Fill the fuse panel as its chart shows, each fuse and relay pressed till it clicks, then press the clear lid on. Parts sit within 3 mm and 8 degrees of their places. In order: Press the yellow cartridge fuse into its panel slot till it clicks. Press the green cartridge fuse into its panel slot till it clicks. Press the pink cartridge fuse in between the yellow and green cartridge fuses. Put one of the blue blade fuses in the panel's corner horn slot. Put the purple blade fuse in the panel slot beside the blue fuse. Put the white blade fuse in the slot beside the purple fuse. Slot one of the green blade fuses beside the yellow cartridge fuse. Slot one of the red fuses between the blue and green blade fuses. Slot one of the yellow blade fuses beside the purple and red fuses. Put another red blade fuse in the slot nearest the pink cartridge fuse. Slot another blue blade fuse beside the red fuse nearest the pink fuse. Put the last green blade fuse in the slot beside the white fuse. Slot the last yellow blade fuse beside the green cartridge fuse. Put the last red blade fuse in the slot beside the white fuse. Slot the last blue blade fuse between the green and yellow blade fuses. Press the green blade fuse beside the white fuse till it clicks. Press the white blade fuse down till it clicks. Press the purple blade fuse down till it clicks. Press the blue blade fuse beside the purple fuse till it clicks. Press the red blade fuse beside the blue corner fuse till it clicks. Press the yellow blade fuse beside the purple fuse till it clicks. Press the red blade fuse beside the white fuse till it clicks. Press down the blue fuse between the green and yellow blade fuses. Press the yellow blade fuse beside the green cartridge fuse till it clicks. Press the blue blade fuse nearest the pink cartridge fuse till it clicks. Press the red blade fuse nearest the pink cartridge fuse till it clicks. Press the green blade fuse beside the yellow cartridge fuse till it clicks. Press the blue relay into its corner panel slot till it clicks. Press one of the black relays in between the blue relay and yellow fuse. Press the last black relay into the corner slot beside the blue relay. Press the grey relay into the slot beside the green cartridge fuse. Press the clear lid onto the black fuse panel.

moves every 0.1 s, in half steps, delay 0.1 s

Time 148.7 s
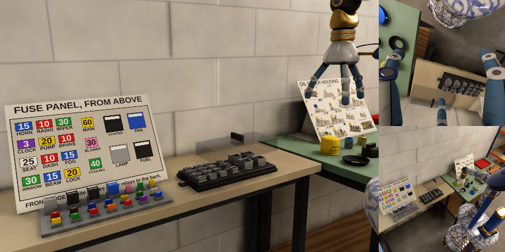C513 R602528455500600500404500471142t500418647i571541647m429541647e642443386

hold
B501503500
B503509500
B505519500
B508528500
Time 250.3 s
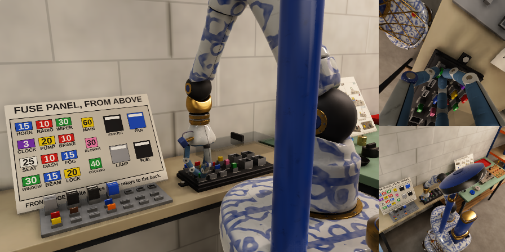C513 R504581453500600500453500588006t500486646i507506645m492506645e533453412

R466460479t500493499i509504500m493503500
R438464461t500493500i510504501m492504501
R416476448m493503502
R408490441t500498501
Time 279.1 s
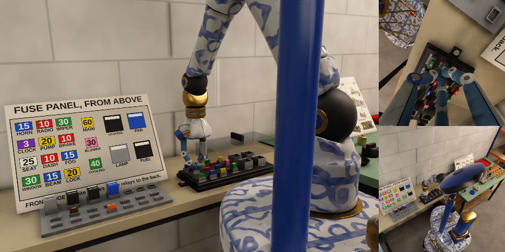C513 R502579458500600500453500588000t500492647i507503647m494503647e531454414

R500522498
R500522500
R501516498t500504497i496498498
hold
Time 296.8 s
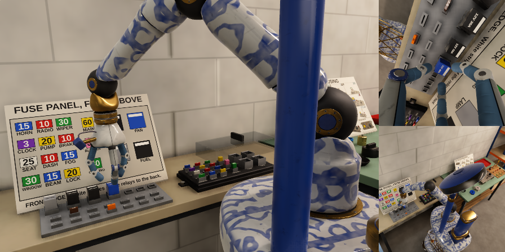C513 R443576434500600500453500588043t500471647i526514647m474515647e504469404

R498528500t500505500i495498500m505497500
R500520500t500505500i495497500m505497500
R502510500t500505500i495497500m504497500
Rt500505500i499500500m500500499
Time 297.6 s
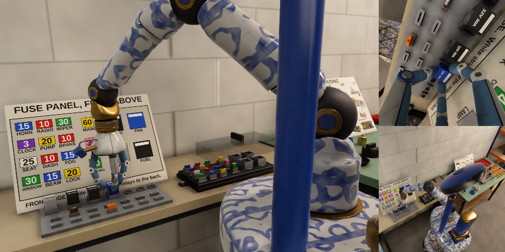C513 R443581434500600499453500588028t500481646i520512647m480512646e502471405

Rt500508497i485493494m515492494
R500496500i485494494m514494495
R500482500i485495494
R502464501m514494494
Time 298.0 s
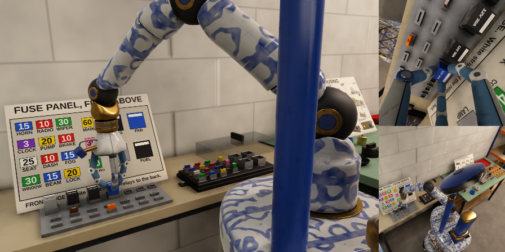C513 R443581434500600499453500588026t500481646i520510647m481510646e503471405

R516444508
R533434519
R560444535t500508496i484494493m516493493
R583466546t500510496i483493492m518493492
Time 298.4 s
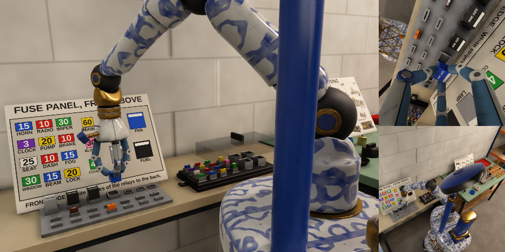C513 R446571436499600500453500588026t500482646i519510647m481510647e508465404

R592484552t500511495i481492491m519492491
R595494556t500509496i482493492m518493492
R595500556t500510495i481492490m519491490
R595500556t500509496i482493492m518492492
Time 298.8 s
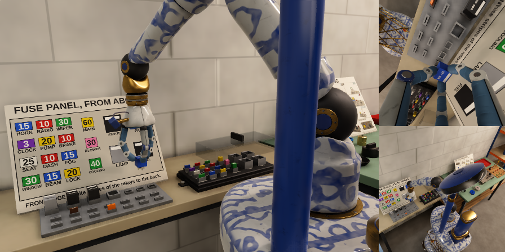C513 R467566449499600500452500588025t500482646i519510647m481511647e522457408

R595500556t500510495i481492490m519492490
R595500554t500509496i482493492m518493492
R595500554t500507497i484494493m516494493
R595500554
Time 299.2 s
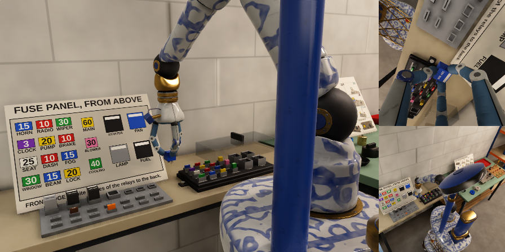C513 R484566459499600500452500588025t500482646i519510647m481511647e528454410

R595498556i484495493m515494493e526496516
R595500556m516494493
R593500554
R595500556
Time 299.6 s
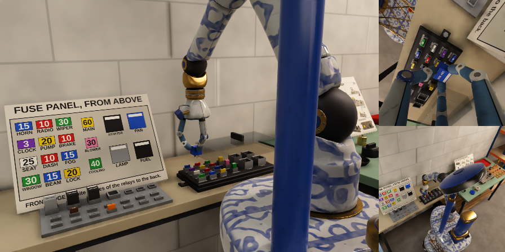C513 R507566472499600500452500588025t500482646i519511647m481511647e537453415

R595500554m516495493
R595500554
R593500554
R593500554
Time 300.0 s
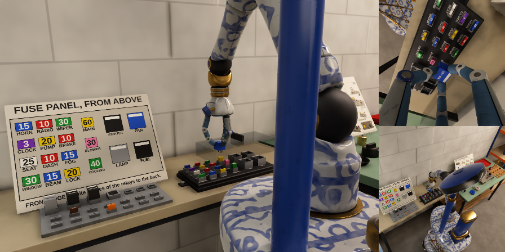C513 R524566483499600500452500588025t500482646i519511647m481511647e541454420

R588502551i483495493m517494493
R583508548t500506497i484495493m516494493
R564520536
R543530525
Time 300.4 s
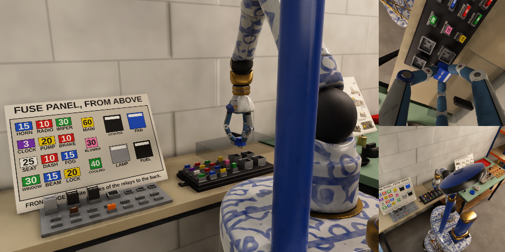C513 R543567494499600500452500588026t500482646i519511647m481511647e546456428

R519530512t500507497i483495493m517494492
R505524505t500506497i484495493
R500514498
hold
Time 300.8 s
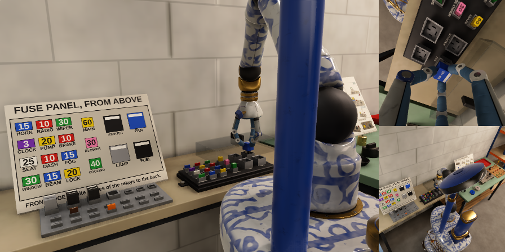C513 R548573497500600500452500588026t500482646i519511647m481511647e548460433

hold
hold
R500502500t500511495i478493489m522492489
R499506502t500512495i477492488m523491488
R499508502i476492488m524491488
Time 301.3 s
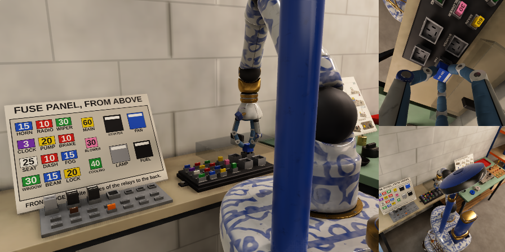C513 R548574497500600500452500588025t500482645i519511647m481511647e548460433

R499510502m524491487
R500510500
R500510500
R500514500t500513494i473490486m526490486
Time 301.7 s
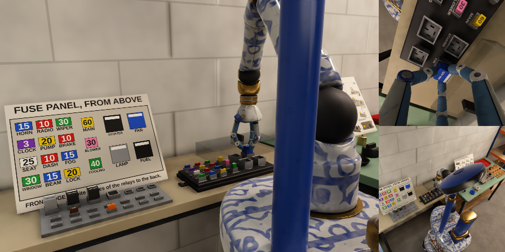C513 R548576497500600500453500588025t500483645i519511647m481511646e547461435

R498514500t500515492i471488483m529488483
R498514500t500517491i469487481m531487481
R498516500
R498520500i469488481
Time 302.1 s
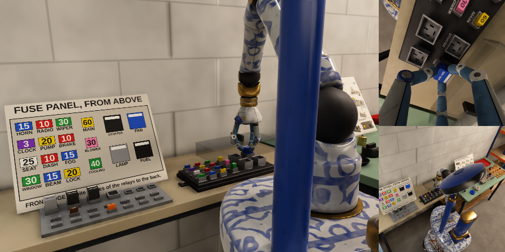C513 R548578498500600501453499588024t500483645i519510646m482511646e547462435

R498522500t500516492i469488482m530487482
R498524500t500518490i472484482m527484482
R498524500
R498524500
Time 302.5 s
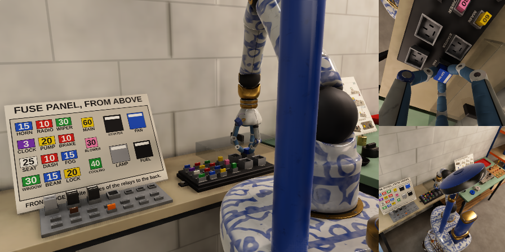C513 R548579497500600501453499588024t500483645i519510646m482510646e547462436

hold
hold
R498514500t500510496i485493494m515492494
R498504500t500501500i499500500m501500500
R500500500t500499500i501500500m500501500
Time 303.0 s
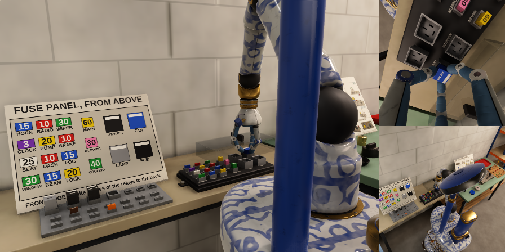C513 R548579498500600501453499588024t500482645i519509646m481509645e547462436

R500496498t500499500i501501500m499501500
R498480499t500499499i501501499
R491464496t500498499i501501499m499501499
R467458481t500492500i504503500m496504500
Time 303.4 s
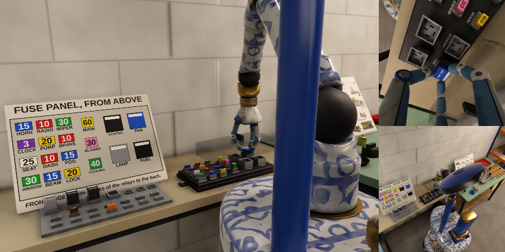C513 R548576497500600500453500588029t500480645i521510645m479510646e547461435

R438462463t500492501i504504501
R417476452
R407488446t500497501e463484457
R405496444i501501501m499501501
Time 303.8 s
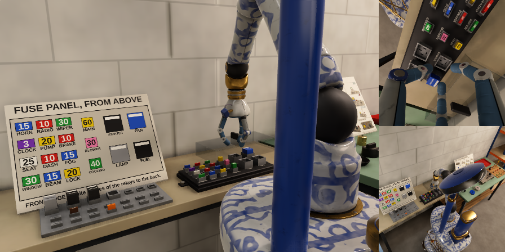C513 R534570489500600501452499588041t500472646i525514646m475514646e544456427

R402500441
R400500443
R400500443i500501500
R403500445
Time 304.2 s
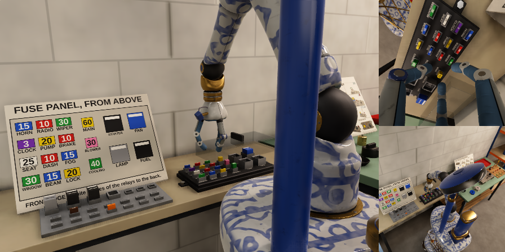C513 R513569477500600500453500588043t500471646i526514647m474515647e537454419

R404500442
R403500445
R402500443
R400500443
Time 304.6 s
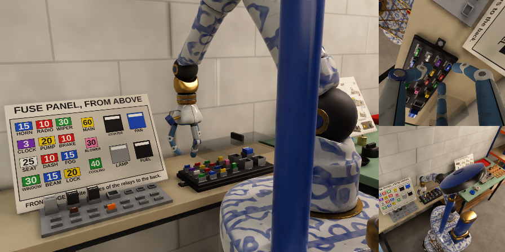C513 R490569463500600500453500588043t500471646i526515647m474515647e528455412

R402500443
R403500445
R402500443
R400498441
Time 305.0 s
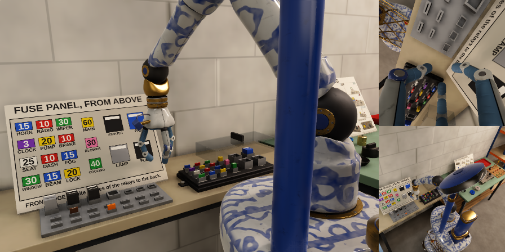C513 R470569451500600500453500588043t500471646i526515647m474515647e520458408

R400500443
R403500445
R403500445e449532473
R405502444e449536473
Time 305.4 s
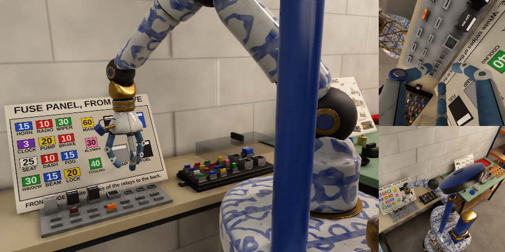C513 R451569440500600500453501588043t500471646i526515647m474515647e512462405

R410508447
R426516458
R448522469
R469526483
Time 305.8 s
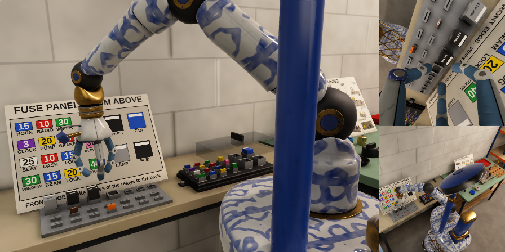C513 R434572430501600499453501588043t500471646i526515647m474515647e501471401

R488524493
R498514499
hold
hold
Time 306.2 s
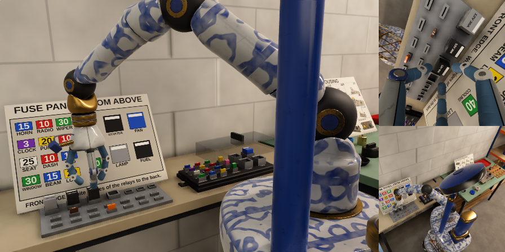C513 R432576428500600499453501588043t500471646i526515647m474515647e498474400

hold
hold
R500514500502500500500t500502500i497498500m503499500
R500526500t500504500i495497500m505497500
R502528500
